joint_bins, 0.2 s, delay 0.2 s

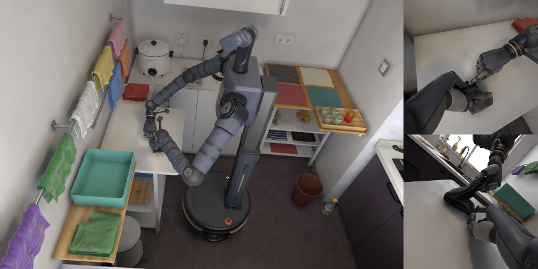R joints 46 23 -78 58 -52 50 81, 489 -6 -11, -4 37 -93, -10 92 37, 0, tips 32 78 94, 28 111 122, 5 40 64, -10 38 59, -22 37 55. L joints 38 45 -68 109 55 -54 71, 423 70 76, -39 -53 -76, -90 6 42, 0, tips 15 -39 125, 16 -55 127, 6 -45 63, -10 -43 56, -22 -42 51. Torso joints 848. Base. Camera 257 1202 1370, -4 -69 -73, -99 -4 9

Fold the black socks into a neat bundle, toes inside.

128 128 128 128 128 128 128 0 128 128 128 128 128 128 128 128 128 128 128 128 128 128 128 130 125 128 119 137 128 120 1 128 128 128 128 128 128 128 128 128 128 128 128 128 128 128 128 128 128 128
